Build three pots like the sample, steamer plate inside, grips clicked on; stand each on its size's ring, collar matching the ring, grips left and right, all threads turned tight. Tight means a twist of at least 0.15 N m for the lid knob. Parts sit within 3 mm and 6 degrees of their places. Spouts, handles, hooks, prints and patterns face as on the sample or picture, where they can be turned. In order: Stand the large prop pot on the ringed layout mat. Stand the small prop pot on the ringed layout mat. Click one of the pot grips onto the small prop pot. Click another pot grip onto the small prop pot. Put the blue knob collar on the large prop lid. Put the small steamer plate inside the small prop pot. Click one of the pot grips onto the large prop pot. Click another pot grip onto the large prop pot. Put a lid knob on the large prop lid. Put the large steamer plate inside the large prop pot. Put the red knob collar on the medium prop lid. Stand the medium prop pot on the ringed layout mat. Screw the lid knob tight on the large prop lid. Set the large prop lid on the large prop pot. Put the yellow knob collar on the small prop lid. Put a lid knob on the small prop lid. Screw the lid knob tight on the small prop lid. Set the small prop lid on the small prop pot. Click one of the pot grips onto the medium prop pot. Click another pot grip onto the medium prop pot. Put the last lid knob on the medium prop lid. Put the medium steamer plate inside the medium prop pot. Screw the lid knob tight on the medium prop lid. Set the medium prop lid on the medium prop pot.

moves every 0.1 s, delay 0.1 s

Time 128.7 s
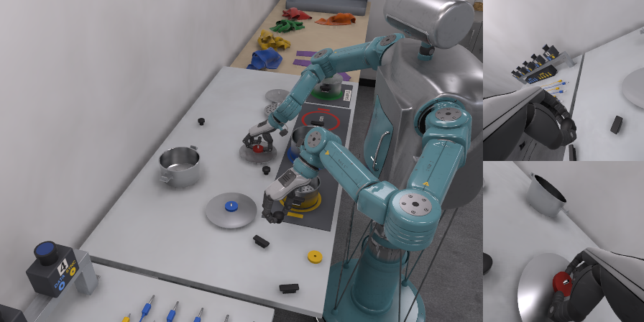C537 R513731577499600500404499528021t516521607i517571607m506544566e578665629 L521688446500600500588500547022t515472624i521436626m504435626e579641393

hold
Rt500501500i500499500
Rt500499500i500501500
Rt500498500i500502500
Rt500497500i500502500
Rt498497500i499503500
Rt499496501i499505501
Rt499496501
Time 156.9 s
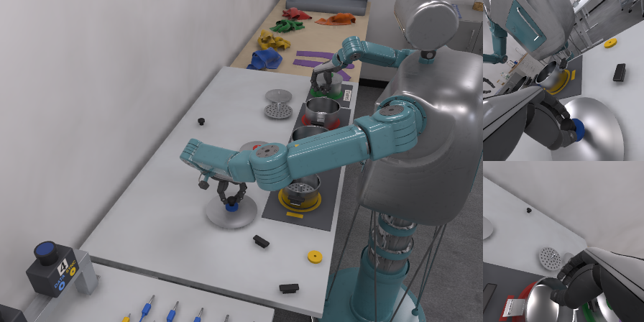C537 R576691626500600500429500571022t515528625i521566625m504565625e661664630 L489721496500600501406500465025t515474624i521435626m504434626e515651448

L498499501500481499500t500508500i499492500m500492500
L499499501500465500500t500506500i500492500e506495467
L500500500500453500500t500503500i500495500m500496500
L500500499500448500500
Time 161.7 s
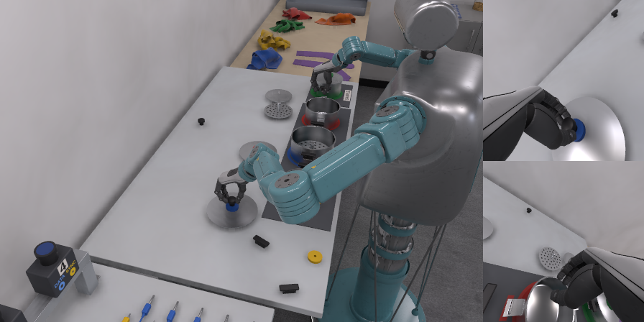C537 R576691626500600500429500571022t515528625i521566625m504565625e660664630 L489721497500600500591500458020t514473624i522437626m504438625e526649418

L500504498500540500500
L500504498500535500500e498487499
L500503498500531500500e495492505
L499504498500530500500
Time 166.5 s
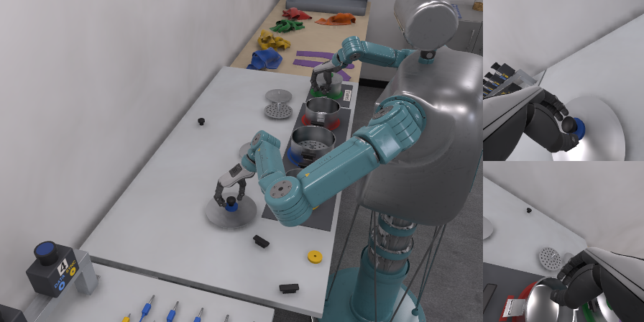C537 R576691626500600500429500571022t515528625i521566625m504565625e660664630 L489721497500600501594500535039t515480625i521426625m504427625e525666433

L501501500500492500500t500495500i500505500m500505500
L501500500500482500500t500494500
L500500501500468500500i500505500m500505500
L500500501500458499500t500495500i500505500m500505500e494509536
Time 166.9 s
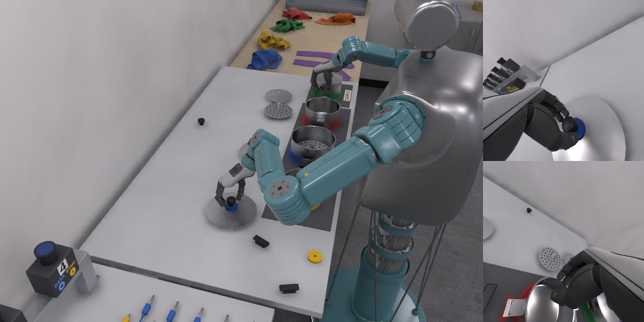C537 R576691626500600500429500571022t515528625i521566625m504565625e660664630 L489721497500600500589500546031t515476625i521430625m504430625e525667436

L501501501500464499500t500495500i500505500m500505500e490495530
L500500500499476500500t500498500i500501500m500506500e488485519
L500500499499487500500t501500500m500506500
L500500500500495500500t501494499i499505499m501502499e496495504
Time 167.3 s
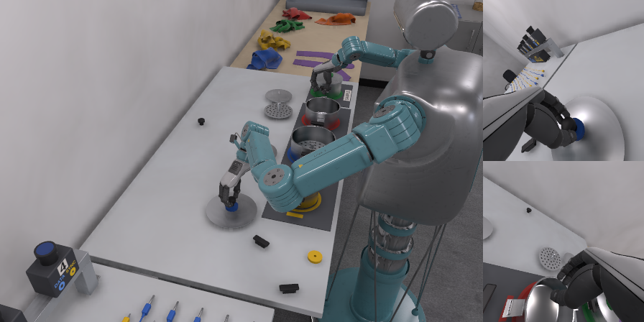C537 R576691626500600500429500571022t515528625i521566625m504565625e660664630 L489721497500600500557500582024t514473625i522434626m504436626e521667448

Lt502484496i499511497m501503498e498497500
Lt502478493i499513496m501505497
hold
L500500500500501500500i499514496m500506498e498495499
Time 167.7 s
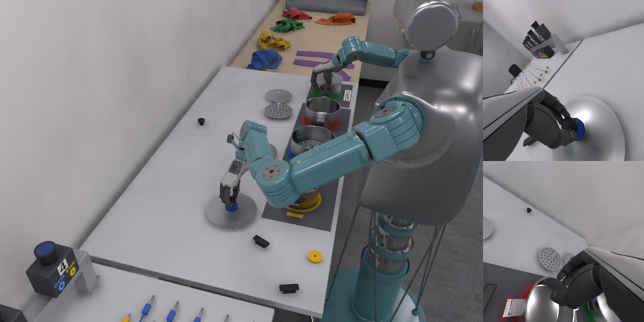C537 R576691626500600500429500571022t515528625i521566625m504565625e660664630 L489721497500600500553500585021t515472625i521435625m504437625e520665449

L500502500t502480494e498493499
L500503500500504500500m500507497e498494497
L500503499500522500500t502479493i500515495e499492484
L500503499500541500500t502476492i500517495m500507497
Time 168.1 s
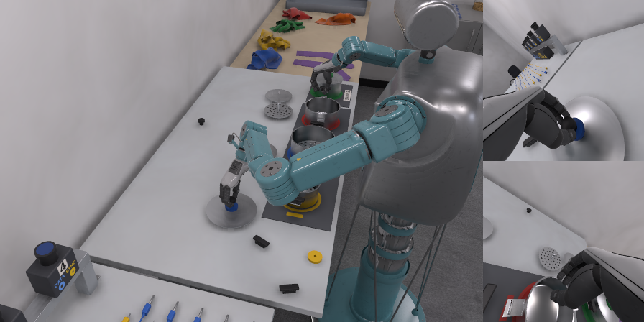C537 R576691626500600500429500571022t515528625i521566625m504565625e661664630 L489721497500600500555500584021t515472624i521435626m504437625e519663448

L500503499500551500500t503474491i499518494m500508497
L500503500500553499500t503473490
L500503500500553499500m501508497
L500503499500554500500
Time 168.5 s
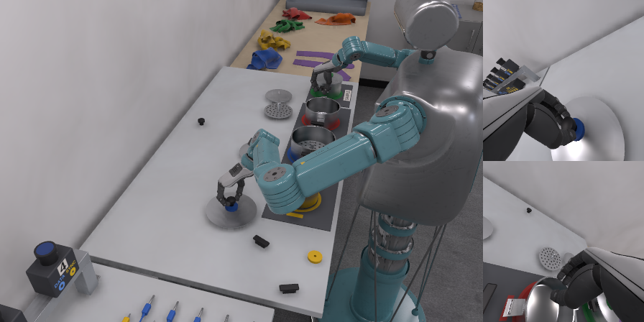C537 R576691626500600500429500571022t515528625i521566625m504565625e661664630 L489721497500600500594500533020t514472624i521435625m503437625e521657434

L501503499500554500500
L501503499500553500500
L501503499500549500500
L501503499500544500500
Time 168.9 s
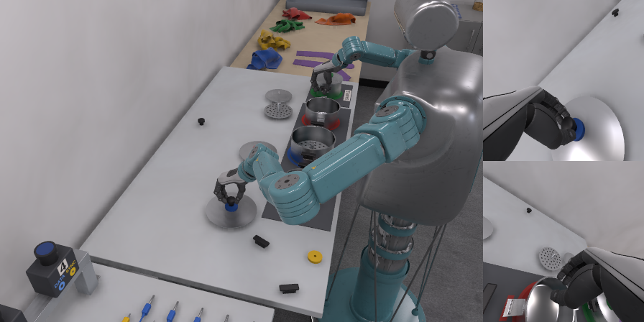C537 R576691626500600500429500571022t515528625i521566625m504565625e661664630 L489721497500600500591500459020t514471624i521435626m504437625e526650418

L501503499500540499500e500487496
L500503499500535499500
L500503499500532500500
L500503499500531500500
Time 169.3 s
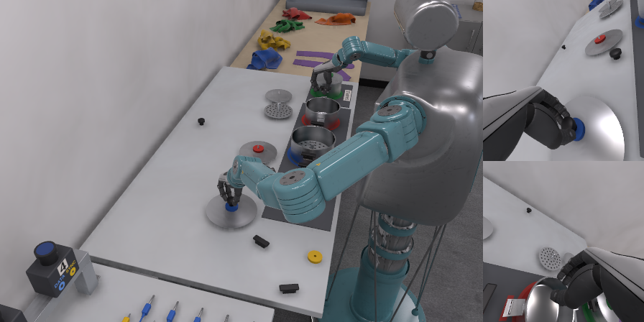C537 R576691626500600500429500571022t515528625i521566625m504565625e661664630 L489721497501600500553499416020t514471624i521435626m504437625e527644415

L499503499500531500500
L499503499500532500500
L499503499500534500500e495515513
L500503500500540500500
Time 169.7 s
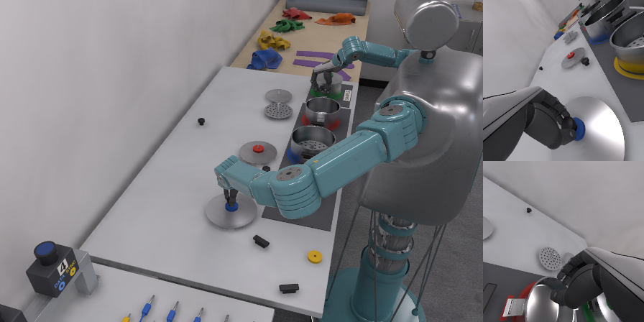C537 R576691626500600500429500571022t515528625i521566625m504565625e661664630 L489721497500600500512500401020t515471624i521435626m504437625e525645418

L500503500500547500500
L500503500500552500500
L500503500500553500500
L500503500500553500500e484505552
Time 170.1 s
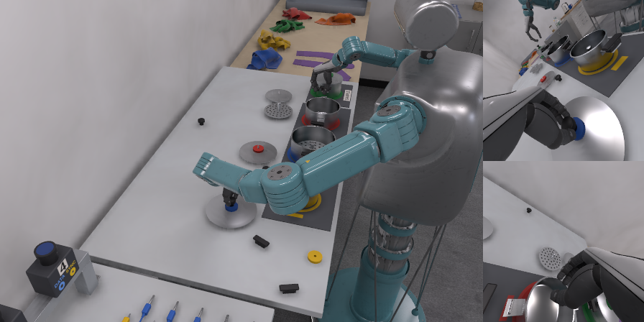C537 R576691626500600500429500571022t515528625i521566625m504565625e660664630 L489721497500600500450500413020t515471624i521435626m504437625e520651430

L500503500500553500500
L500502500500539500500
L501502500500518500500
hold
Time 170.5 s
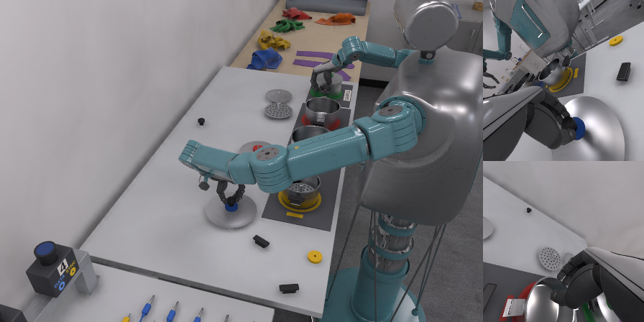C537 R576691626500600500429500571022t515528625i521566625m504565625e660664630 L489721497501600501407501464020t515471624i521435626m504437625e515653449

hold
L500503500499499500500t502476492i499517494m500507497
L500503500499497500500t501489497i500508498m500503499
L500502500t500501500i500499500m501500500
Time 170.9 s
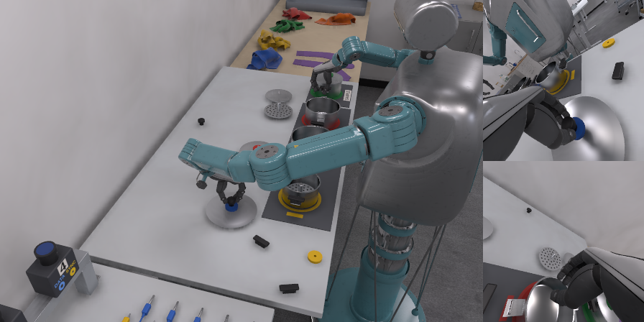C537 R576691626500600500429500571022t515528625i521566625m504565625e660664630 L489721497501600501406501467020t514471624i521435626m504437625e515653450

L500501500500498500500m500499500
L499501500500494500500t500501500i500498500m500498500
L499500499500486500500t500501500i500498500m500498500
L499500499500471500500t500504500i500497500m500496500
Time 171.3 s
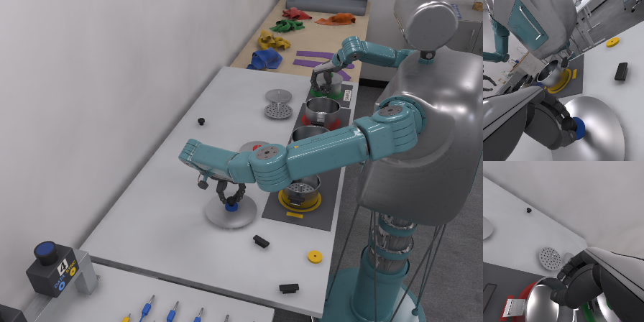C537 R576691626500600500429500571022t515528625i521566625m504565625e660664630 L489721497500600500408501462025t514473624i521433626m504435626e515653449

L499500499500457500500t501508500i499493500m500492500e510496457
L500500500500449500500t501506500i500495500
L501499500500448500500t501503500
L501500500501450500500
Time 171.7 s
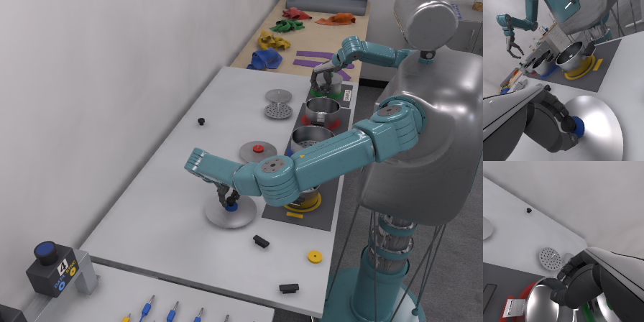C537 R576691626500600500429500571022t515528625i521566625m504565625e661664630 L488721497500600499441500419038t515480624i521427626m504428626e519652433

L500500500501452500500e515487466
L500500500501457500500
L500499500501463500500t500499500
L501499500500467500500
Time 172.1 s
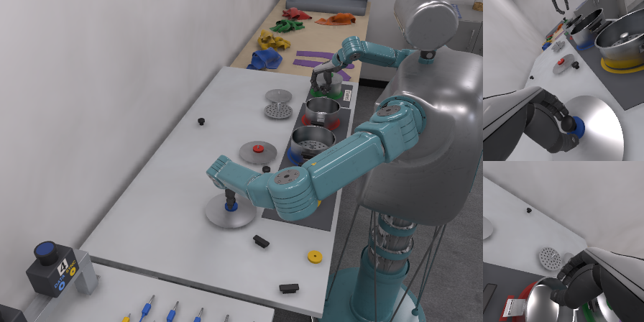C537 R576691626500600500429500571022t515528625i521566625m504565625e661664630 L488721497500600499506499400039t515480624i521426626m504426626e525647419

L501499501500469500500
L501500501501468500500e507508493
L501501500501467500500e508517495
L499501499500464500500e507522499
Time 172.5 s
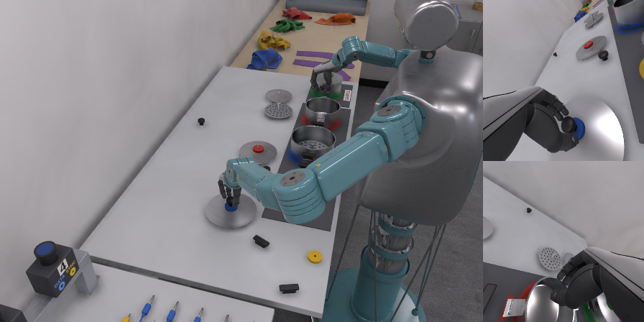C537 R576691626500600500429500571022t515528625i521566625m504565625e660664630 L489721497500600500550500413038t515480624i521426626m504426626e528646415

L498500500500457500500
L499499501500450500500
L499499501500447501500
L499500500500447501500
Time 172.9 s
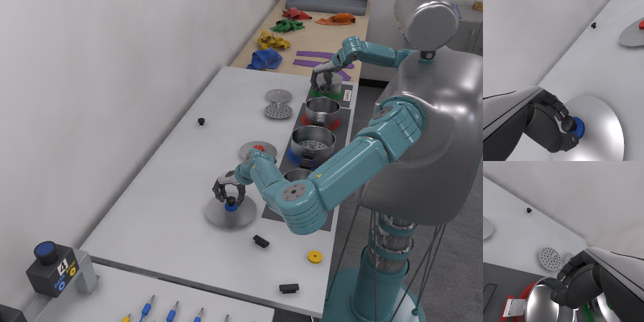C537 R576691626500600500429500571022t515528625i521566625m504565625e660664630 L489721497501600500590499457038t515479624i521426626m504426626e529655417

L500500500500448500500
L500500501499456500500e490518538
L501501501499475500500
L500500500499491500500
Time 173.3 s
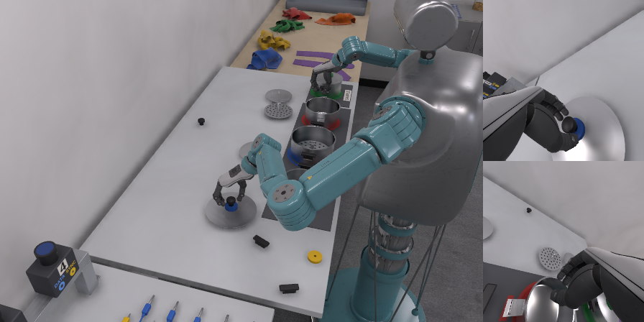C537 R576691626500600500429500571022t515528625i521566625m504565625e660664630 L489721497500600501596500528038t515479624i521426626m504426626e526666431

hold
hold
L501500500500493500500t500496500i500506500m500505500
L501500500500483500500t500495500i500507500m500506500
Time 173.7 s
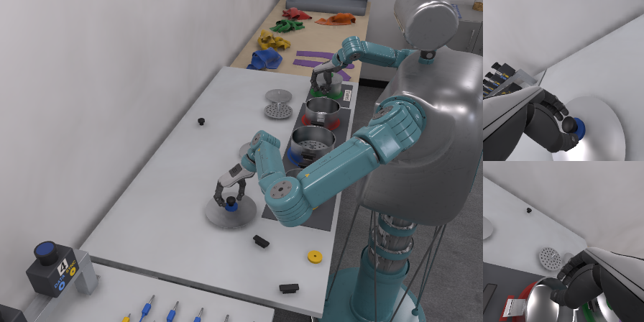C537 R576691626500600500429500571022t515528625i521566625m504565625e660664630 L489721497500600501594500535038t515479624i521426626m504426626e525666433

L501501501500468499500t500495500i500507500m500506500
L500501501500457499500t500496500i500507500m500506500e494509537
L501501501499463499500t500496500i500502500m500506500e489494531
L500499500499477500500t500501500m500506500e488485518
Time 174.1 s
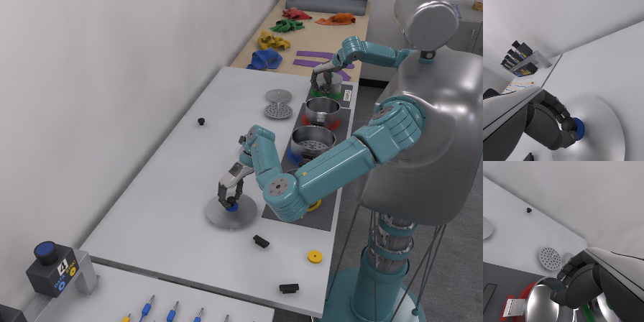C537 R576691626500600500429500571022t515528625i521566625m504565625e660664630 L489721497501600501571499570026t515475624i522434626m504434626e524670444

L500499499500488500500m500506500e492488509
L500500500500494500500t501493498i499507498m500502498
Lt502481495i499513496m500503497
Lt502478494i499514496m500504497
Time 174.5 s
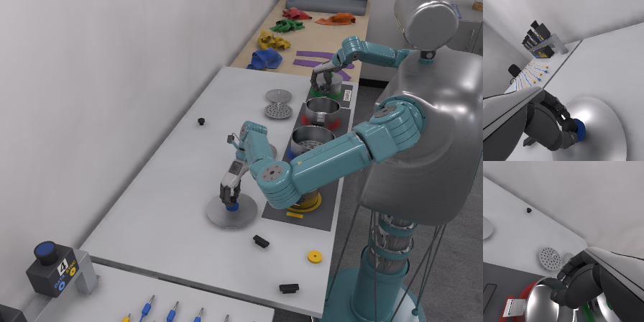C537 R576691626500600500429500571022t515528625i521566625m504565625e660664630 L489721497500600500553499585024t515476625i521436626m504438626e521666449

L500500500500501500500e498496499
L500500500500502500500e497493498
L500502499500502500500e497494498
L500503499500505500500e498495497
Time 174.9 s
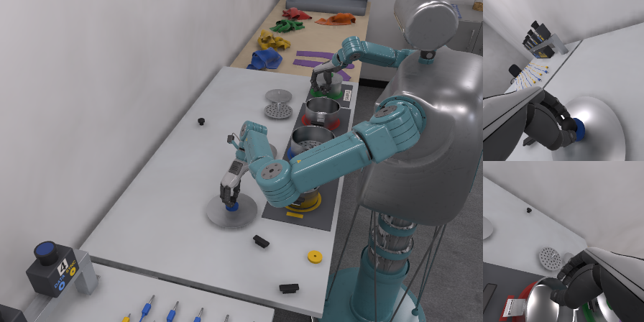C537 R576691626500600500429500571022t515528625i521566625m504565625e660664630 L489721497500600500553500585021t514473624i521436626m504438625e520665449

L500503500500521500500t502479494i499514495e499492485
L500503500500540500500t503477493i499516494m501506498
L500503499500551500500t503475492i499518494
L500503499500554500500t503473491i499518494m501507498
